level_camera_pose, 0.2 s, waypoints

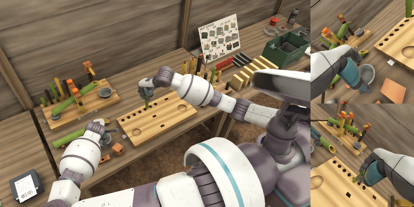R -42 1026 928, 0 100 -1, -72 1 70, 11, tips 22 43 153, 30 74 155, 6 74 154. L -283 1134 731, 1 100 1, 31 0 -95, 102, tips 21 3 153, 30 -119 155, 6 -119 154. Base. Camera 1985, 1 76 65, 100 -1 0
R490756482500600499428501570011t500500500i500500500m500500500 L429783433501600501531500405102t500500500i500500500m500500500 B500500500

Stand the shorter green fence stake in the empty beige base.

R476760476499600500427499568000t500512497i500492497m500496498 L429783433501600501531501405102m500499500
